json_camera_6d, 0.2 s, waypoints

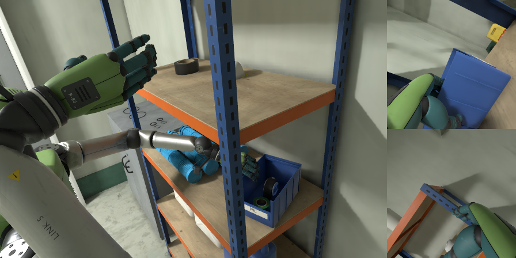R -134 -128 425, 4 -58 81, 96 -19 -18, 96, tips 15 -12 123, 21 106 124, 4 106 125, -13 107 122, -28 104 102. L 219 187 977, 72 61 32, -46 9 88, 36, tips 15 -20 124, 21 -73 126, 4 -68 126, -13 -69 122, -27 -69 109. Camera 717, -14 -88 -44
{"right": {"position": [-0.134, -0.128, 0.425], "rotation": [-0.262, -0.793, -0.551, 0.964, -0.191, -0.184], "gripper": 0.096, "thumb": [0.015, -0.012, 0.123], "index": [0.021, 0.106, 0.124], "middle": [0.004, 0.106, 0.125], "ring": [-0.013, 0.107, 0.122], "little": [-0.028, 0.104, 0.102]}, "left": {"position": [0.219, 0.187, 0.977], "rotation": [-0.513, 0.787, -0.344, -0.461, 0.086, 0.883], "gripper": 0.036, "thumb": [0.015, -0.020, 0.124], "index": [0.021, -0.073, 0.126], "middle": [0.004, -0.068, 0.126], "ring": [-0.013, -0.069, 0.122], "little": [-0.027, -0.069, 0.109]}}

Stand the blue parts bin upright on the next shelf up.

{"right": {"position": [-0.134, -0.128, 0.425], "rotation": [-0.262, -0.793, -0.551, 0.964, -0.191, -0.184], "gripper": 0.096, "thumb": [0.015, -0.012, 0.123], "index": [0.021, 0.106, 0.124], "middle": [0.004, 0.106, 0.125], "ring": [-0.013, 0.107, 0.122], "little": [-0.028, 0.104, 0.102]}, "left": {"position": [0.219, 0.189, 0.978], "rotation": [-0.514, 0.784, -0.348, -0.460, 0.090, 0.883], "gripper": 0.018, "thumb": [0.015, -0.030, 0.124], "index": [0.021, -0.061, 0.126], "middle": [0.004, -0.062, 0.126], "ring": [-0.013, -0.063, 0.122], "little": [-0.027, -0.064, 0.109]}}
